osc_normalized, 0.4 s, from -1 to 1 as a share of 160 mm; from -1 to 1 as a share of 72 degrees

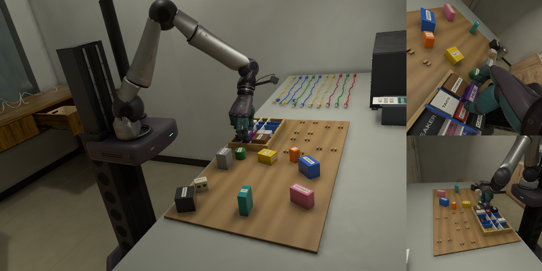R 458 147 844, 0 0 -100, 3 -100 0, 45, tips 17 16 125, 20 77 126, 3 76 126, -10 40 66, -21 39 60. Base. Camera 861 -785 1300, -49 77 -40, 87 47 -17

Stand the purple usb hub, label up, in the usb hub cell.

[0.024, -0.021, 0.099, 0.000, 0.000, -0.007, -0.14, -0.009, -0.029, -0.006, 0.013, 0.019, -0.006, 0.020, 0.033, -0.005, 0.000, 0.000, 0.000, 0.000, 0.000, 0.000, 0.000, 0.000, 0.000]
